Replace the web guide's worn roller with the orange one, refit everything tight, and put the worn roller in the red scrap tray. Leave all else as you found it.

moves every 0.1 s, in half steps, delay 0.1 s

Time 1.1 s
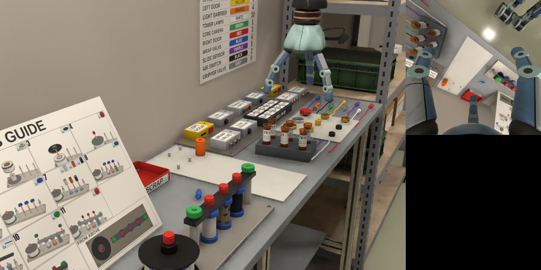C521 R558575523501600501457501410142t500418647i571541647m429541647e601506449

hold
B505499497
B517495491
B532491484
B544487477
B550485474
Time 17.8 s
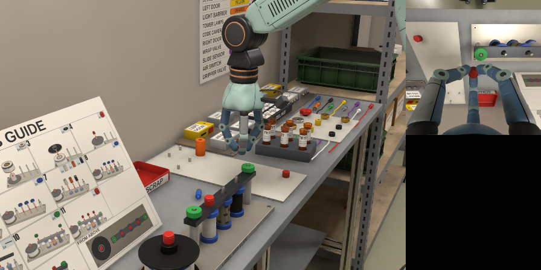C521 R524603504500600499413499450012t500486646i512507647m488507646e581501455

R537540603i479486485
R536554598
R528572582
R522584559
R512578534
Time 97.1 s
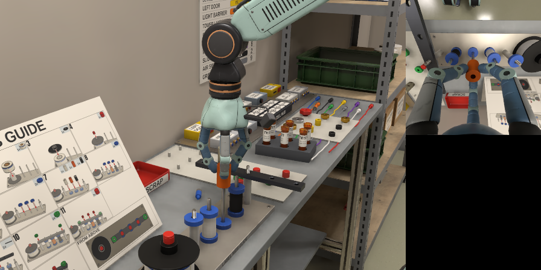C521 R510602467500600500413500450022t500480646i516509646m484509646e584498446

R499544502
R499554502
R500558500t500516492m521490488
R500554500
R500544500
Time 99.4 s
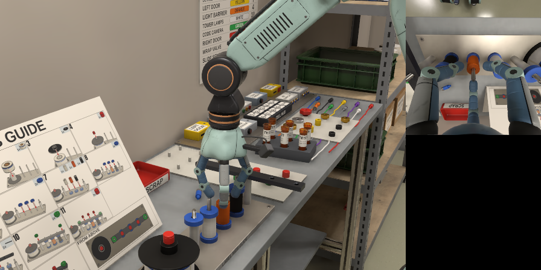C521 R510614467499600500413500450041t500472646i525514646m476514646e578500448

R467440444m498501500
R453468419
R448496414
R454512424
R467522444498500499500
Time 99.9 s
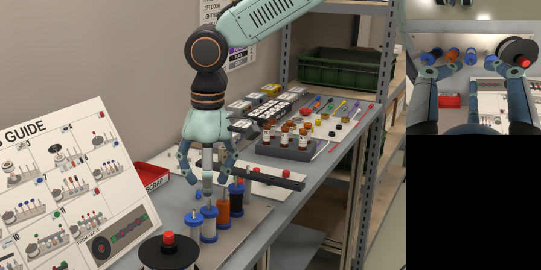C521 R501602450500600501413500450046t500469646i527515646m473515646e578500444

R483530469
R492526490
R499512498
hold
hold
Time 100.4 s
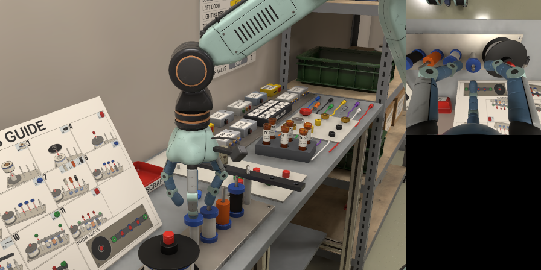C521 R496607442500600500413500450046t500469646i527515646m473515646e571502443

hold
R499516502
R499532502
R500534500
R500528500
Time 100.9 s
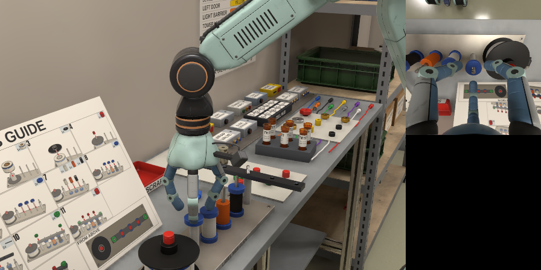C521 R496611442500600500413500450046t500469646i527515646m473515646e569503444

R500516500
hold
hold
Rt500504500i496498500m504498500
hold
Rt500504500i496498500m504498500
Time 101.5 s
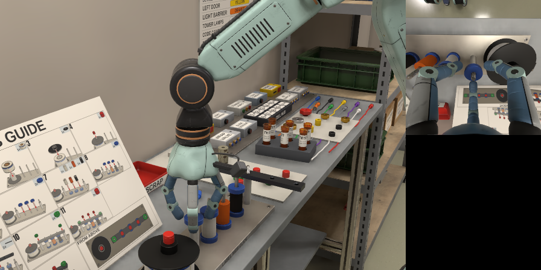C521 R496614442500600500413500450042t500471646i525515647m475514646e568504444

Rt500504500i496498500m504498500
Rt500504500i496498500m504498500
Rt500504500i496498500m504498500
Rt500504500i498499500m501499500
Rt500503499i494497498m505497498
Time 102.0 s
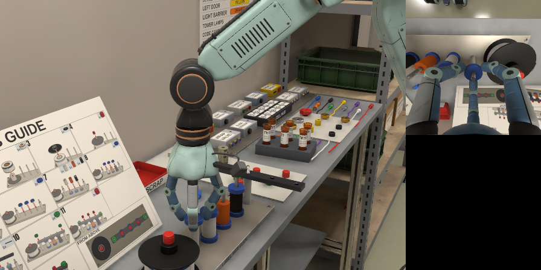C521 R496614442500600500413500450032t500476647i521512647m479512647e568504444

Rt500508496i488493494m512493494
Rt500512494i483490491m517490491
Rm516491492
R500494500
R500486500t500511496
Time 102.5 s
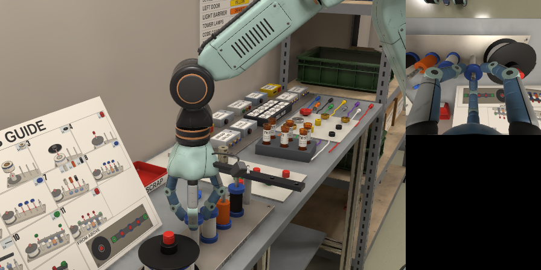C521 R496614442500600500413500450029t500477645i520511646m480511646e568504444

R500476500
R500470500
R500472500
R500476500
R500486500
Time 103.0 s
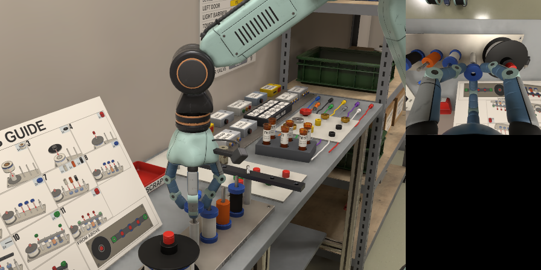C521 R496607442500600500413500450029t500477646i520511646m481511646e571502443

hold
hold
R509500515
R519500532
R531500554
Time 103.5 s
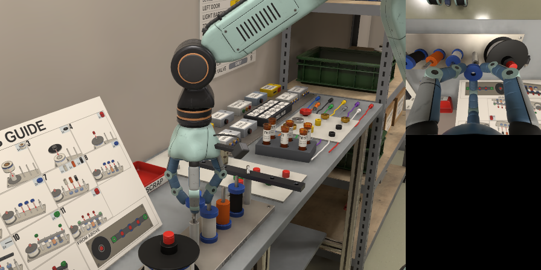C521 R497606445500600500413500450029t500477646i520511646m481511646e572502444

R540500570
R546500578
R545500574
R534502559
R523502539
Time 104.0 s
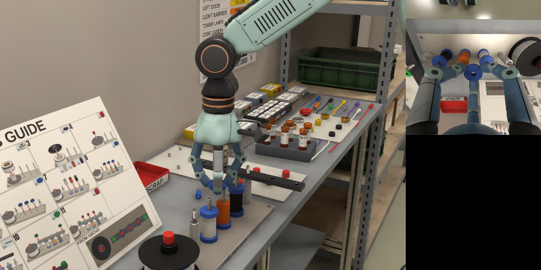C521 R509607464500600499413499450029t500477646i520511646m481511646e581499447

R510502519
hold
R500500500
hold
R500502500
R500508500
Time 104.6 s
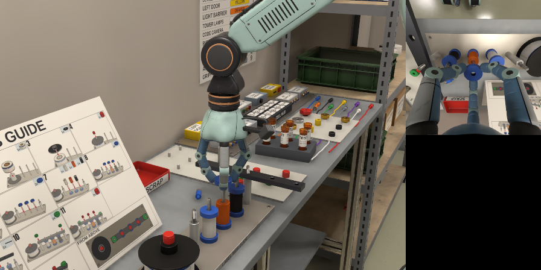C521 R510607467500600500413500450029t500477646i520511646m481511646e581499447

R502514499
R502520499
R500522500
R499528502
R500534500
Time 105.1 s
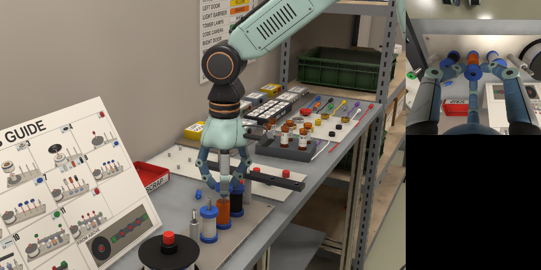C521 R510611467500600500413500450029t500477646i520511646m481511646e579500447

R500530500
R500520500
R500512500
R500504500t500512495i485492493m514491493
hold
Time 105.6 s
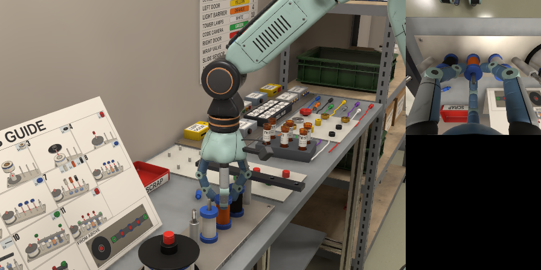C521 R510617467500600500413500450029t500477646i520511646m481511646e575501449

hold
Rt500509496i489494495m511493495
Rt500503499i496498499m504498499
Rt500499500i501500500m499501500
Rt500497500i503501500m497501500
Rt500495500i504502500m496502500
Rt500493500i506504500m494503500
Rt500496500i504503500
hold
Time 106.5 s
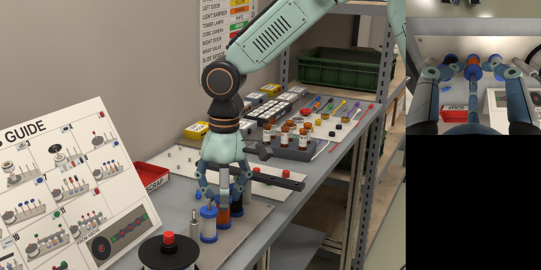C521 R510618467500600500413500450040t500471646i524514646m476513646e575501449

R500498500
R500488500t500500501
R500474500
R500456500
R503442505t500496500i504502500m497502500
